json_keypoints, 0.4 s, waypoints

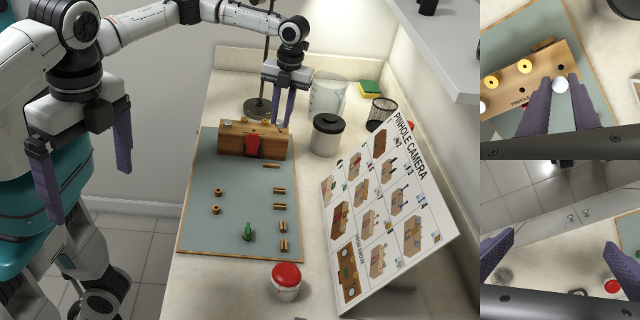R 312 -195 332, 0 0 -100, 29 96 0, 128. L 527 418 133, 0 -1 -100, 99 -13 0, 24. Base. Camera 612 -649 789, -14 79 -60, 97 23 8
{"right": {"points": [312.5, -195.3, 451.7, 290.7, -265.8, 331.6, 333.8, -124.2, 331.8]}, "left": {"points": [527.7, 418.9, 252.8, 549.3, 414.9, 132.7, 505.3, 420.7, 132.8]}, "base": [0.0, 0.0, 0.000]}

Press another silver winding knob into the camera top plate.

{"right": {"points": [312.6, -195.2, 451.8, 290.7, -265.7, 331.7, 333.8, -124.1, 331.9]}, "left": {"points": [532.5, 429.3, 252.8, 542.4, 428.7, 132.8, 522.4, 430.6, 132.8]}, "base": [-0.1, 0.0, 0.000]}
